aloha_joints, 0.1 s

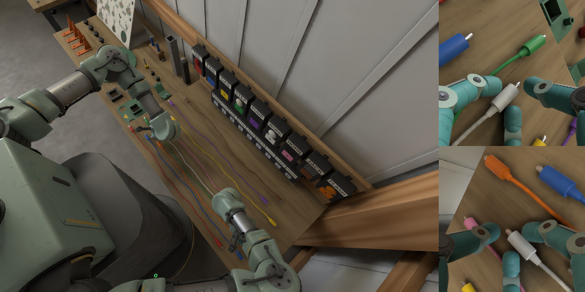R joints 83 40 -126 111 97 -116 28, 406 -374 19, 2 -64 -77, -3 77 -64, 26, tips 0 -22 147, 18 9 146, -18 9 146. L joints 82 24 -124 106 110 -120 40, 411 263 19, 1 64 -77, 2 77 64, 26, tips 0 22 146, 18 -9 146, -19 -10 145. Torso joints 421. Base. Camera 298 -285 894, 28 30 -91, 76 -65 2
[1.432, 0.412, -2.167, 1.851, 1.925, -2.090, 0.705, 0.18, 0.000, 0.022, 0.146, 0.018, -0.009, 0.146, -0.019, -0.010, 0.145, 1.440, 0.705, -2.195, 1.930, 1.700, -2.023, 0.495, 0.18, 0.000, -0.022, 0.147, 0.018, 0.009, 0.146, -0.018, 0.009, 0.146, 0.421, 0.000, 0.000, 0.000]

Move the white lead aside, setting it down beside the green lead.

[1.478, 0.387, -2.173, 1.878, 1.982, -2.097, 0.732, 0.12, 0.000, 0.016, 0.144, 0.013, -0.007, 0.144, -0.013, -0.008, 0.143, 1.488, 0.689, -2.206, 1.970, 1.762, -2.048, 0.534, 0.11, 0.000, -0.016, 0.145, 0.012, 0.007, 0.144, -0.012, 0.007, 0.144, 0.421, 0.000, 0.000, 0.000]
